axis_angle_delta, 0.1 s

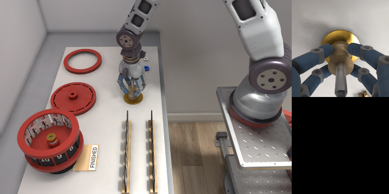R 708 -144 66, 0 0 -100, -86 51 0, 21, tips 18 -18 147, 18 18 147, -18 18 147, -18 -18 147. Base. Camera 677 619 807, -2 -70 -72, -100 3 0

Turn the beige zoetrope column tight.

position: 0.0 0.0 0.0; rotation: -0.09 -0.14 -0.99 0.1; gripper: 1.8; thumb: 0.0 0.2 0.0; index: 0.0 -0.2 0.0; middle: 0.0 -0.3 0.0; ring: 0.0 0.2 0.0
base: 0.0 0.0 0.0
